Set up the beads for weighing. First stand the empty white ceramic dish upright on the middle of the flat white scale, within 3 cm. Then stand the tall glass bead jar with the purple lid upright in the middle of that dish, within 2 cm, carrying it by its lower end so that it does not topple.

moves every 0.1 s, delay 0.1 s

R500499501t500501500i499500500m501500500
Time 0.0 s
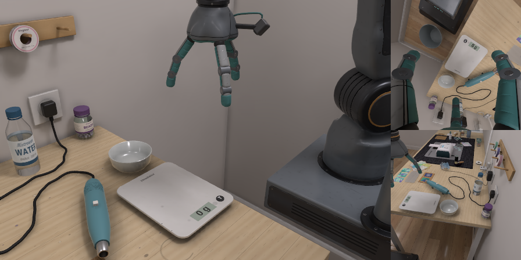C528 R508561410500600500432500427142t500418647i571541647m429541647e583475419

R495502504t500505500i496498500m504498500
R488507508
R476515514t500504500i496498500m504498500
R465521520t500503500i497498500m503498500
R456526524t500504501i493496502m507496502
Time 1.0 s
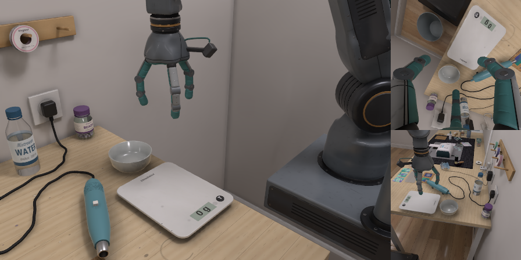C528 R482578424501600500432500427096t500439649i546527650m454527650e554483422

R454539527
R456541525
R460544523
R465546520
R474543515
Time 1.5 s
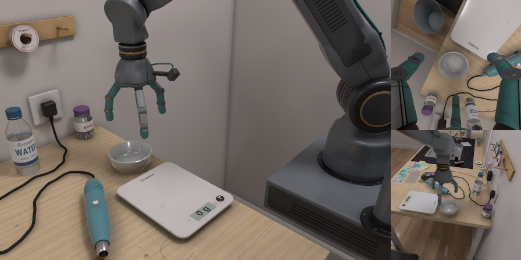C528 R465595434501600500432500427131t500426646i564537647m436537647e534496427

R483537510
R491525505
hold
R500505501
hold
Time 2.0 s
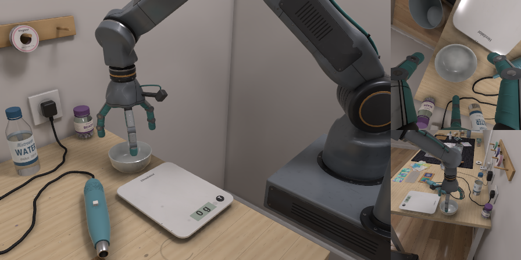C528 R460605437500600500432500427132t500426646i564537647m436537647e527502428

hold
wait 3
R502498501
R502497501
hold
hold
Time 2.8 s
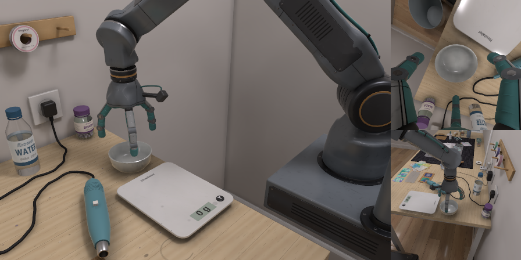C528 R460605437500600500432500427132t500426646i564537647m436537647e527502429

hold
R501509500t500507500i497498499m503498499
R501519501
R501528501i496498500m504498500
R500530501i495497500m505497500
R501528501i495497500m505497500
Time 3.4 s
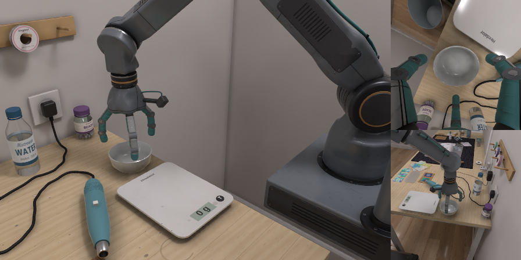C528 R460611437500600500432500427121t500433646i560535646m440535646e524505429

R501522500t500501500i495497500m505497500
R501514500t500502500i495497500m505497500
Rt500503500i495497500m505497500
Rt500504500i495497500m505497500
Rt500504500i495497500m505497500
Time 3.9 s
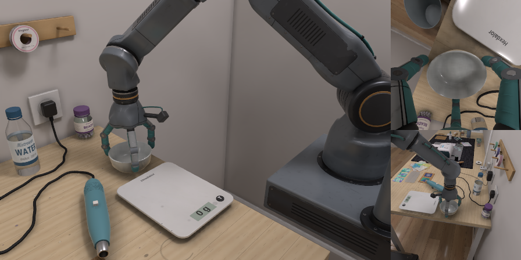C528 R460619437500600500432500427107t500435646i552530646m448530646e522508429

Rt500504500i495497500m501500500
Rt500504500i499500500
Rt500504500
Rt500504500
R501492500t500501500i496498500m503498500
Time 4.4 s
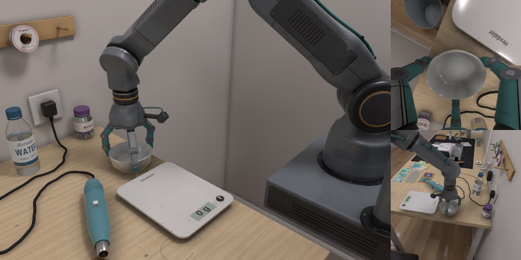C528 R460619437500600500432500427102t500442646i550529646m448530646e522508429

R503480498t500505500i490494500m510494500
R509467491t500509501i484491500m516490500
R518457479t500511500i483491499m517490500
R529459466t500511500
R539470455i486493499
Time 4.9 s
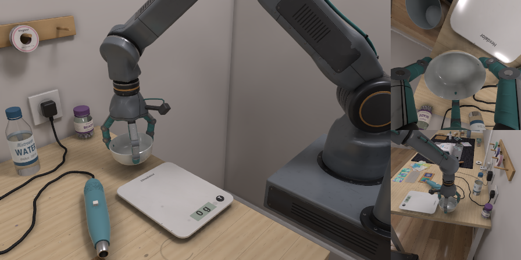C528 R464607431500600500432500427096t500444647i547526647m450529647e529500426

R545482448i486493499m517491499
R548492444t500508500
R548500444
R547507445
R540514454i485495499
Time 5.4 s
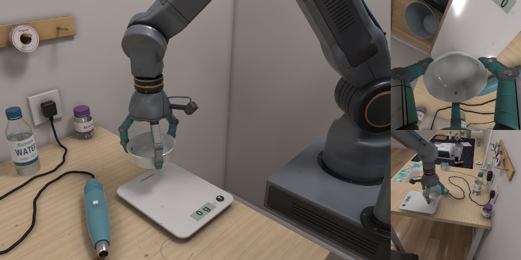C528 R481604411500600500432500427095t500445647i547526647m450529647e542490415

R529520467
R517520481
hold
hold
hold
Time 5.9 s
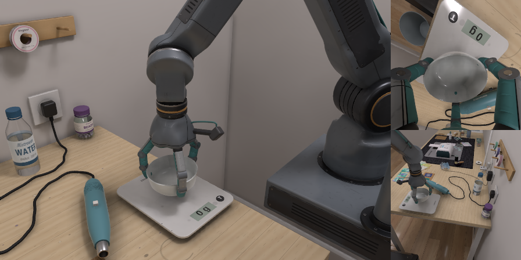C528 R490610400500600500432500427095t500445647i547526647m450529647e543490410

hold
Ri484496499
hold
hold
R500499501
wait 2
R501505501
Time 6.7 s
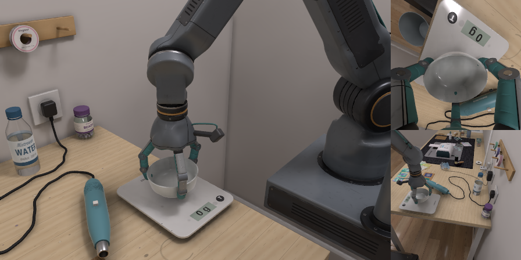C528 R490611400500600500432500427095t500445647i547527647m450528647e542490410

R501511501
R501513501m517492499
R501511500
R500507500
R501505500
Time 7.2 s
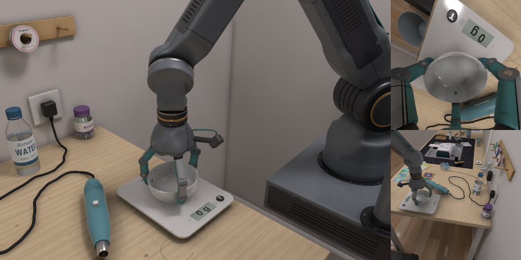C528 R490615400500600500432500427095t500445647i547527647m450528647e540492410

hold
hold
hold
Rt500505500i488497499m513494500
R501499501t500502500i496499500m504498500
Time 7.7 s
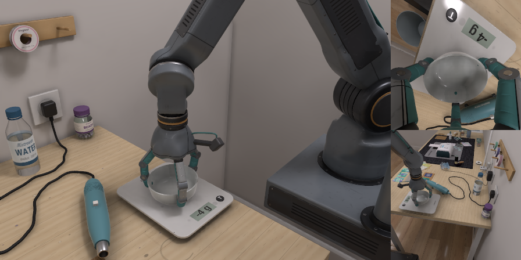C528 R490616400500600500432500427095t500445647i546527647m450529647e539492410

Rt500499500i501501500m499500500
Rt500497500i503501500m498501500
Rt500495500i504502500m496502500
Rt500483500i515509500m487508500
Rt500483499i513508500m489507500
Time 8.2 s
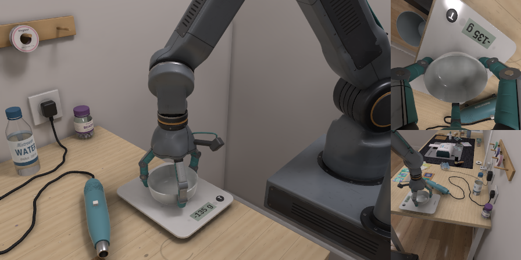C528 R490616400500600500432500427104t500441647i550529647m446531647e539492410

Rt500491500m495504500
Rt500499500
Ri501500500m501499500
Rt500502500i499499500
R500489501t500514500i490494500m510494500
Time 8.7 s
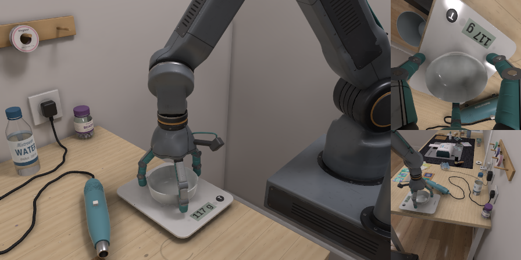C528 R490616400500600500432500427127t500428647i562536647m438536647e539492410

R500473501t500512500
R495457506t500509500i490494500m510494500
R488448513500499501500t500504500i492495500m509495500
R477453525500497502500t500494500i498499500m502499500
R467466537501494504500t500499500i492496500m507496500
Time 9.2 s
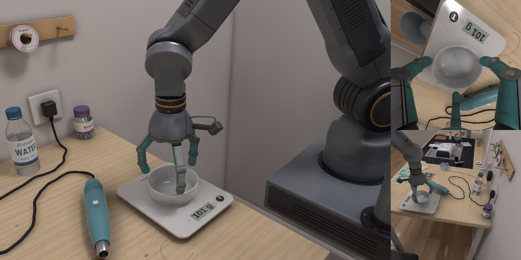C528 R486601404499600500433499426099t500440647i549528647m451528647e546487413

R459479545501492505500t500502500i497499500m503499500
R455488550502491507500t500506500i498499500
R453492551502490508500t500506500
R453494552502489509500t500505500
R452493552502489509500i494497500m506496500
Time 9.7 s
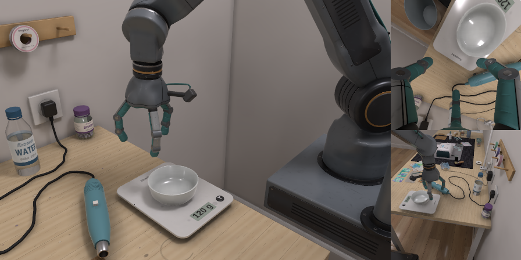C528 R468595423490600501443495418091t500445647i546527647m454527647e541490421

R453494552502488509500t500499500i500499500m500499500
R453493552502488510500t500504500i495497500m505497500
R453494552502487510500t500501500i503501500m497502500
R453494552502488510500i503502500
R453494552502488510500
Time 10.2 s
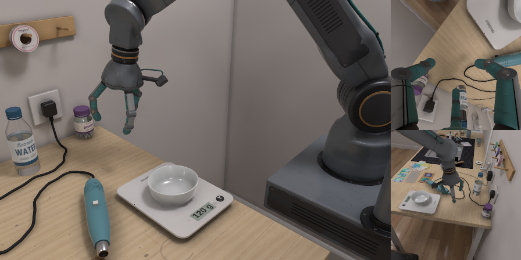C528 R450593441479598501457491410086t500448647i544525647m456525647e532498431

R453494552502489510500
R453494552502489510500
R454496551502490509500
R455498550502491508500
R461501543502493506500
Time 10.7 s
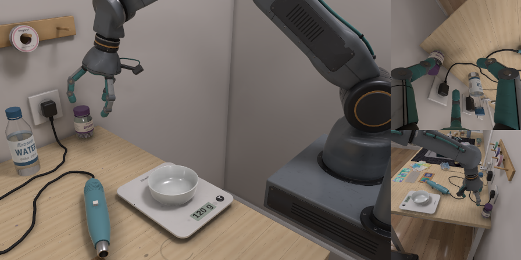C528 R429591464467594499475490404090t500447647i546527647m454527647e522511443

R470505534501495505500
R481505522501496503500
hold
R497501504
R500500501500500501500
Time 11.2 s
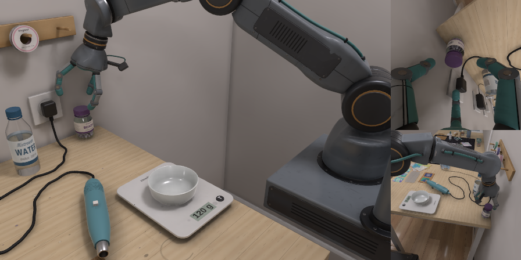C528 R421593473463593498480490402090t500447647i546527647m454527647e517521449

hold
R501499500
R501498500502500500500t500499500
R501495501508500501500
R501493502514499501500
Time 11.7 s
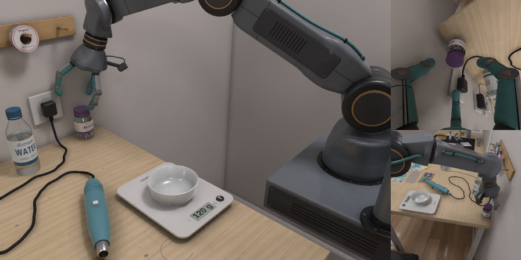C528 R420593474463593499480491402090t500447647i546527647m454527647e517520448

R502492502519499501500
R502492502520499501500
R501495501515499501500
hold
R501498500
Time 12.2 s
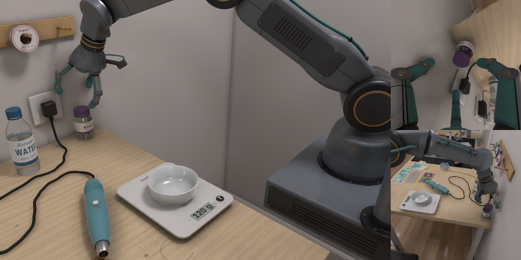C528 R420591475462590519482513403090t500446647i546527647m454527647e518515442

hold
hold
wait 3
R502498500
hold
hold
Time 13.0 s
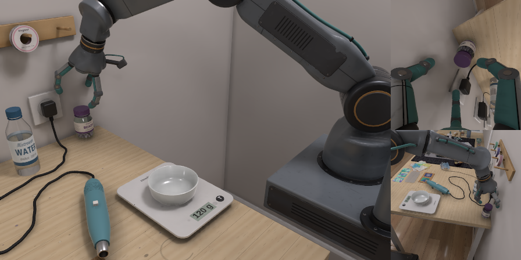C528 R421591475462590520482514403090t500446647i546527647m454527647e519515442

hold
R501511499t500505500i496498500m504497500
R501524499
R501539499i496498500
R502546499t500505500i496497500m504498500
R502547500t500505500i496497500m504498500
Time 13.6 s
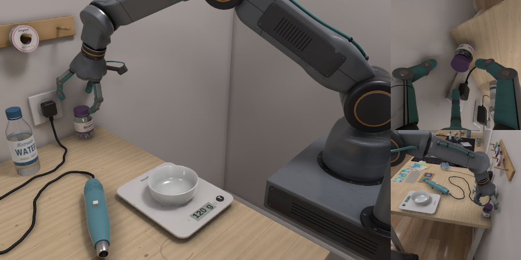C528 R421599475462590520482514403082t500451647i542525647m458524647e516518442

R502543500t500505500i496497500m504498500
R501535500t500505500i496498500m504498500
R501526500t500505500i495498500m505497500
R501518500t500505500i495498500m505497500
R501511500t500506500i495497500m505497500
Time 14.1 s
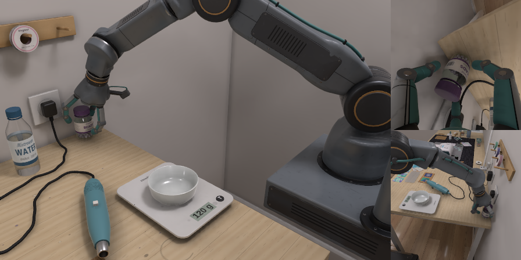C528 R421615474462590520482514403065t500460647i535521647m465520647e513524443

R501506500t500506500i495497500m505497500
R501502500t500506500i495497500m505497500
Rt500506500i495497500m505497500
Rt500506500i495497500m501500500
Rt500500499i495497500
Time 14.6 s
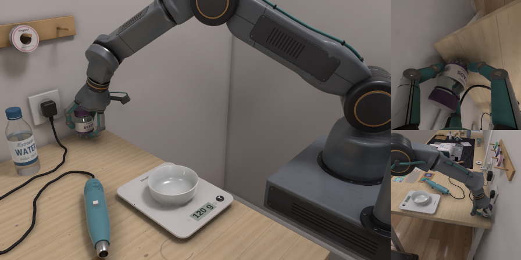C528 R421617474461590520482514403052t500467647i529517647m469518647e513525443

Rt500503499i497498499m504497499
R501498500t500508498i492495497m511493497
R501495501t500514496i487492495m517490494
R505493497t500515495i485491494m518489493
R511491492m516489494
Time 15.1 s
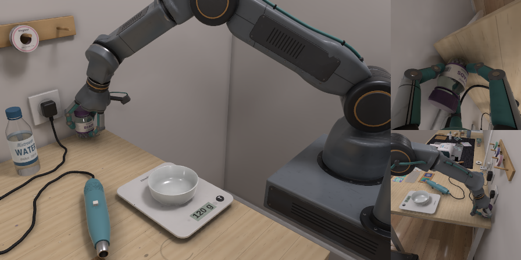C528 R421617474462590520482514403048t500469647i527516647m471518647e513524443

R521492482m515488494
R531494473
R538496467
R541497465
R536501469
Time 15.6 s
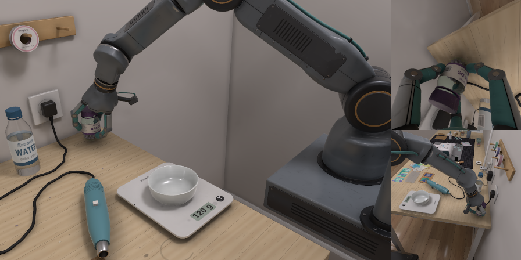C528 R432615464461590521482514403048t500469647i527516647m472518647e519513437

R527505477
R517508486
Rm514487494
hold
hold
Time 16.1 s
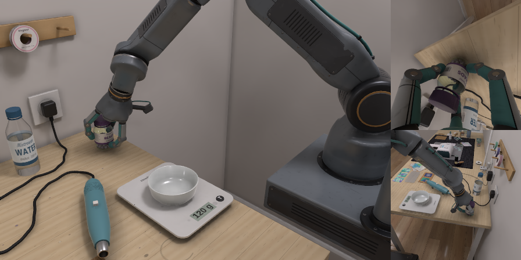C528 R439617458461590520482514403048t500469647i526516647m471518647e522509434

hold
hold
R499499500499500499500t500507498i493495498m508493498
R497499500498500497500t500501500i500500501m501500500
R496499502496500492500t500498500i502501500m498501500
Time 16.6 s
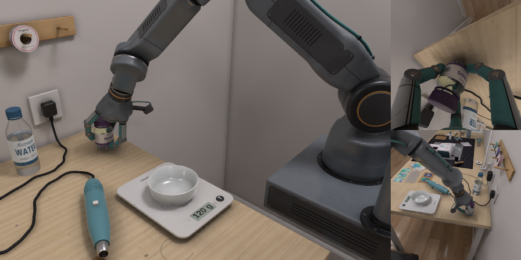C528 R439617458463591520482514403049t500468647i527516647m470518647e521509434

R497499502493500487500t500496500i503502500m497502500
R497499502491500483500t500494499i506503499m495502499
R497499502490500482500t500495500m496501500
R497498502490500482500m499500500
R497498501490500482500i501500500m501499500
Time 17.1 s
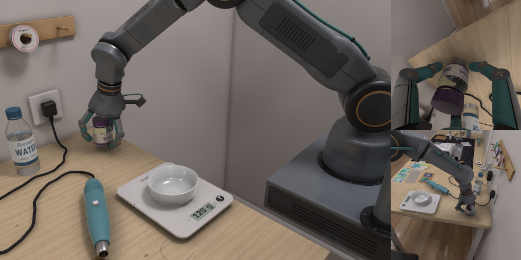C528 R438617459483598510484507402062t500462647i533519646m466520647e516517438

R498498501491500484500
R499499501493500487500
R501499501495500491500
hold
hold
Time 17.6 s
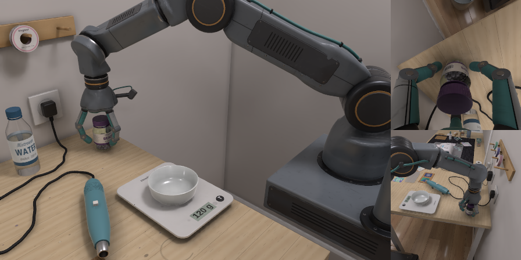C528 R437617458500600500484500401061t500461647i533519646m467519647e510529441

hold
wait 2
Rt500506500i496498500m504497500
hold
Rt500506500i496498500m504497500
Rt500506500i496498500m504498500
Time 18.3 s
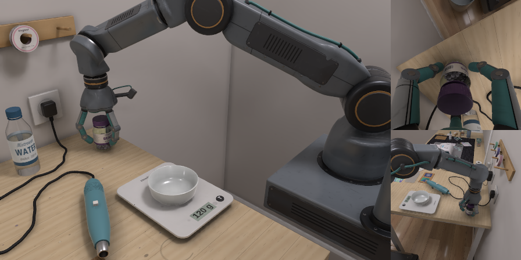C528 R437617458500600500484500401052t500467647i530517646m470517647e510529441

Rt500501500i496498500m501500500
Ri496498500
Rt500504499i498499500m503498499
Rt500510497i494496498m509494497
Rt500514496i488493495m515491495
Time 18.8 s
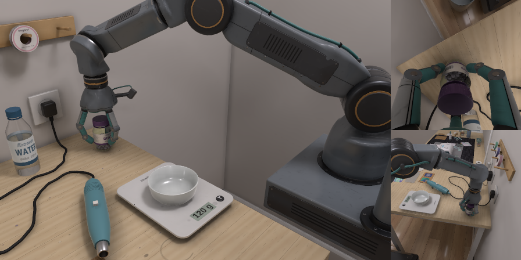C528 R438617458500600500484500401048t500469647i527516647m471517647e510529441

Rt500514495i485491494m517489494
R501493500
R501484500m515489494
R503469498
R507454493
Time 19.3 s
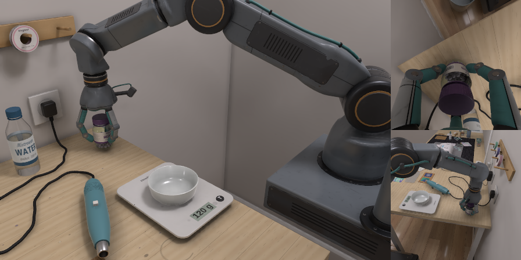C528 R438614458500600500484500401046t500470647i526515646m472517646e511527441

R516448483
R528454470
R540466458
R547479450
R550487447
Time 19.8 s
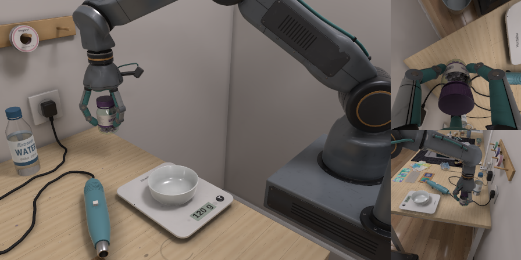C528 R448598446500600500484500401046t500470647i526515646m472517646e521509433

R551492445
R551493445
R552494445
R552494446
R552495446
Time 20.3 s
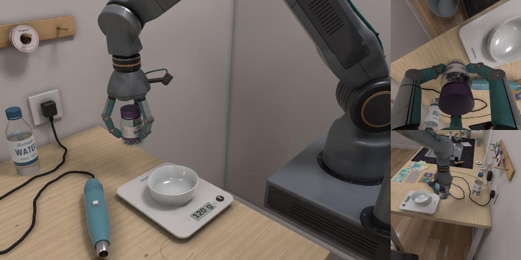C528 R470596421500600500484500401046t500470647i526515646m472517646e537493422

R550497446
R549501447
R543506454
R534511465
R522511478i485493494
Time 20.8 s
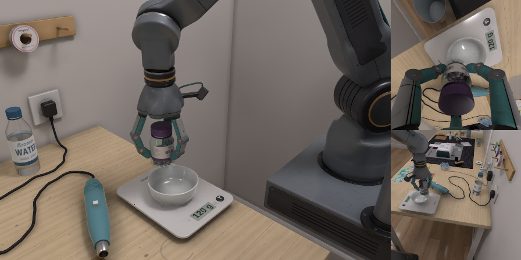C528 R487598402500600500484500401046t500470647i526515646m472517646e548486413

R512508489
hold
hold
hold
hold
hold
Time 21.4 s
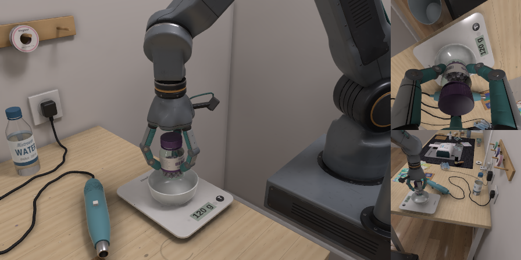C528 R489599400500600500484500401046t500471646i526516646m472517646e549486411

hold
R500499501
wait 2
R500507502
R501516502
R501523502
R501525501
R501522501
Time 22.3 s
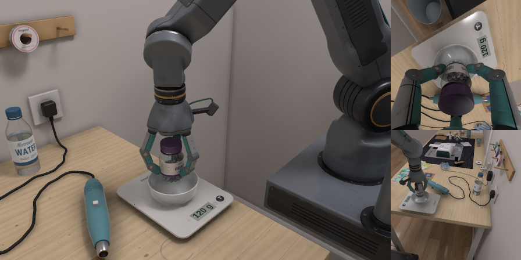C528 R489606401500600500484500401046t500471646i526516646m472517646e545488411

R501518501
R501512501
R501508501
hold
R501502501
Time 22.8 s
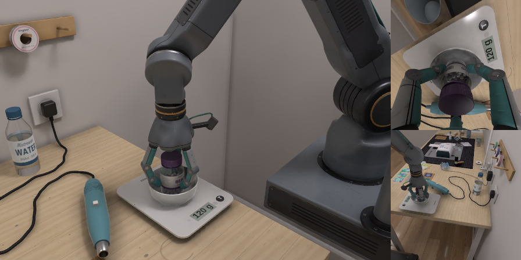C528 R489611401500600500484500401046t500471646i526516646m472517646e541491410

hold
hold
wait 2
R501500500
R501502500
R501504500
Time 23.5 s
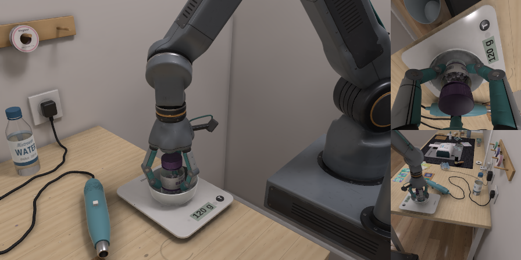C528 R489612401500600500484500401046t500471646i526516646m472517646e541491410

R501499501
hold
hold
hold
hold
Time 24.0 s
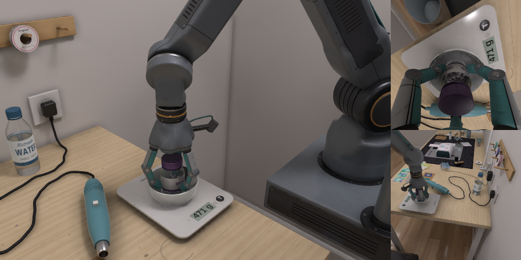C528 R489612401500600500484500401046t500471646i526516646m472517646e541491410

hold
R500496500t500510497i488493495m513490495
R500493500t500504499i495497499m505496499
R500487500t500499500i501500500m499500500
R501481501t500498500i502502500m498502500
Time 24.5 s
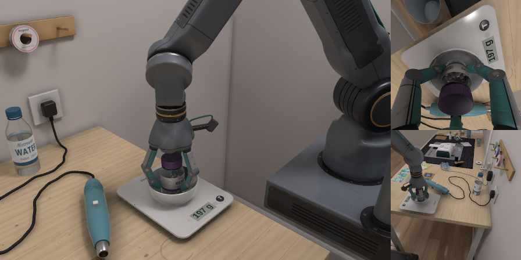C528 R489611401500600500484500401047t500470647i526516646m471517647e542490410

R501470501t500496500i504502500m497502500
R501460501t500493500i505503500m495503500
R500448501i504502500m498501500
R500443501t500497500
R501445501
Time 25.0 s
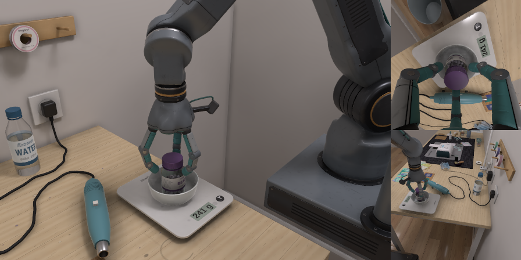C528 R489597401500600500484500401060t500462647i532519646m467520647e551485412

R501453501i501500500
R501468501
hold
hold
hold
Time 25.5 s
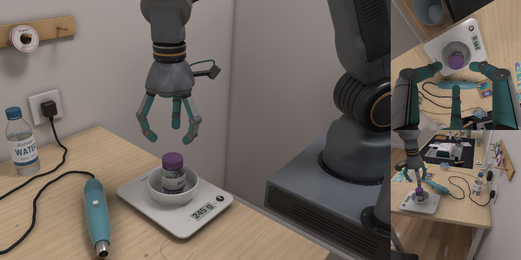C528 R489582401500600500484500401060t500462647i533519646m467520647e557482413

hold
hold
hold
hold
hold
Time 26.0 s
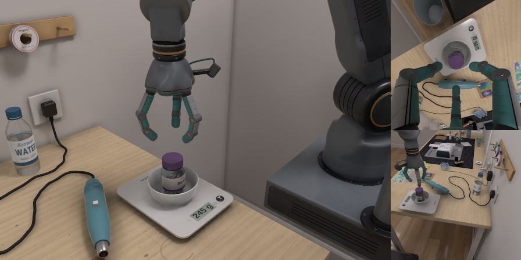C528 R489582401500600500484500401060t500462647i533519646m467520647e557482413

hold
hold
hold
hold
hold
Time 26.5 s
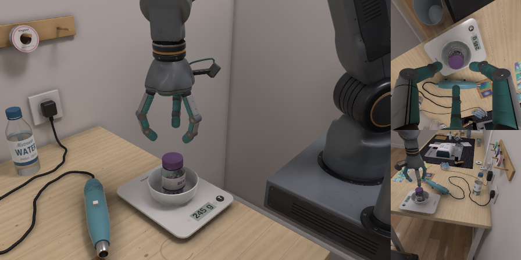C528 R489582401500600500484500401060t500462647i533519646m467520647e557482413

done
